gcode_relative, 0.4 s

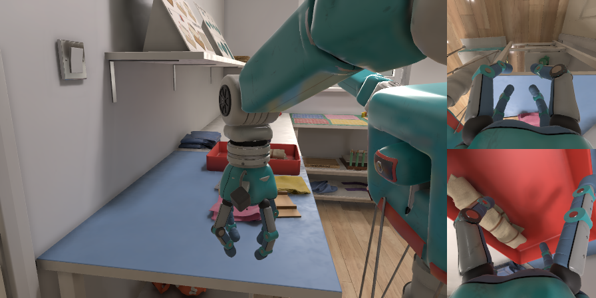R 441 -586 103, 4 -3 -100, 99 14 3, 108, tips 0 -61 123, 95 0 110, 0 60 123, -97 0 108. L 424 225 120, -1 1 -100, 74 67 0, 43, tips 0 29 123, 28 0 123, 0 -28 123, -28 0 123. Base. Camera 405 646 371, 12 -96 -24, -99 -13 0

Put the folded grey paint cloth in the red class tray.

T1 G91 G1 X5.3 Y27.9 Z1.9 A0.0 B0.4 C-15.2 S91.4
T1 M100 (thumb) 0.0 10.0 0.1
T1 M100 (middle) 0.0 -4.3 -0.1
T2 G91 G1 X0.0 Y0.0 Z0.0 A0.0 B0.0 C0.0 S44.1
